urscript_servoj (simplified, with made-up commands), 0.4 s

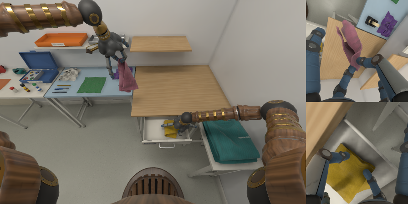R joints 50 73 -134 109 38 -55 -93, 556 -229 721, 24 -1 -97, -97 3 -24, 58, tips 0 -40 179, 146 0 158, 1 37 178, -146 0 157. L joints 53 109 -88 108 -85 68 128, 744 203 1263, 36 -12 -93, 35 94 1, 0, tips 0 11 176, 116 0 177, 1 -9 175, -115 0 177. Torso joints 421. Base. Head 0 52. Camera 113 0 1658, 61 0 -79, 0 -100 0
right: servoj([0.8744, 1.2766, -2.3441, 1.8974, 0.6585, -0.9671, -1.6179])
right: rq_move(180)
right: set_thumb([0.000, -0.040, 0.179])
right: set_index([0.146, 0.000, 0.158])
right: set_middle([0.001, 0.037, 0.178])
right: set_ring([-0.146, 0.000, 0.157])
left: servoj([0.9238, 1.9036, -1.5401, 1.8917, -1.4911, 1.1848, 2.2316])
left: rq_move(255)
left: set_thumb([0.000, 0.011, 0.176])
left: set_index([0.116, 0.000, 0.177])
left: set_middle([0.001, -0.009, 0.175])
left: set_ring([-0.115, 0.000, 0.177])
set_torso([0.421])
set_base([0.000, 0.000, 0.0000])
set_head([-0.0008, 0.9090])

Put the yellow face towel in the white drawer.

right: servoj([0.8904, 1.2473, -2.3390, 1.9184, 0.6246, -1.0294, -1.5392])
right: rq_move(172)
right: set_index([0.145, 0.000, 0.158])
right: set_middle([0.001, 0.043, 0.180])
left: rq_move(254)
left: set_thumb([0.000, -0.010, 0.161])
left: set_middle([0.000, 0.021, 0.152])
set_head([0.0003, 0.9090])
